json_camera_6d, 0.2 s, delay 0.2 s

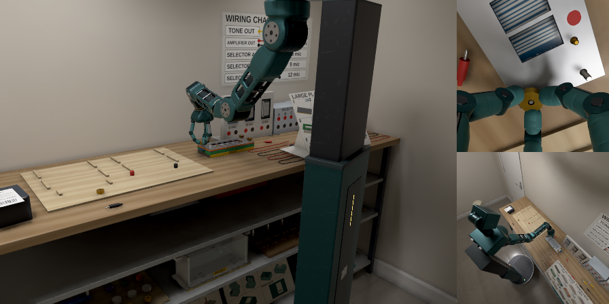R -117 -47 1666, -3 96 29, -32 26 -91, 16, tips 0 -19 150, 14 8 149, -13 7 149. Base. Camera 503, 2 -96 -29
{"arm": {"position": [-0.117, -0.047, 1.666], "rotation": [0.946, 0.117, -0.302, -0.323, 0.263, -0.909], "gripper": 0.016, "thumb": [0.000, -0.019, 0.150], "index": [0.014, 0.008, 0.149], "middle": [-0.013, 0.007, 0.149]}, "base": [0.000, 0.000, 0.000]}

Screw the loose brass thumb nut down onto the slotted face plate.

{"arm": {"position": [-0.116, -0.048, 1.667], "rotation": [0.415, 0.275, -0.867, -0.909, 0.104, -0.403], "gripper": 0.004, "thumb": [0.000, -0.020, 0.150], "index": [0.014, 0.008, 0.150], "middle": [-0.013, 0.007, 0.150]}, "base": [0.000, 0.000, 0.000]}
